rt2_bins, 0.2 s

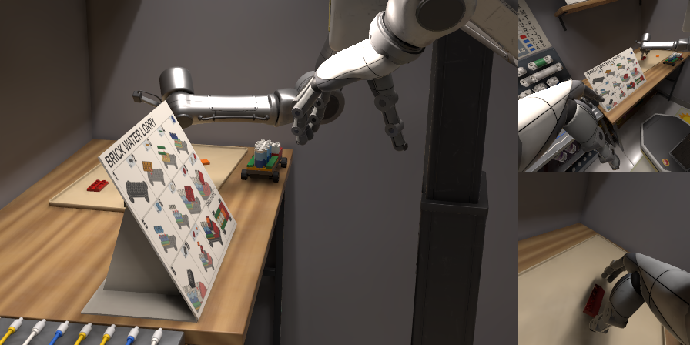R 618 -258 54, 20 6 -98, 27 -96 0, 83, tips 11 2 134, 25 100 135, 7 101 135, -11 44 71. L 30 500 345, -7 -33 -94, -98 19 0, 104, tips 9 10 133, 25 -112 135, 6 -113 135, -11 -113 131. Base. Camera -87 1430 578, 24 -92 -30, -97 -26 2

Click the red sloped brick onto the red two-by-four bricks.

0 130 127 116 128 128 130 70 129 131 128 128 124 128 128 124 128 128 128 128 128 128 128 128 128 128 0 128 128 128 128 128 128 128 128 128 128 128 128 128 128 128
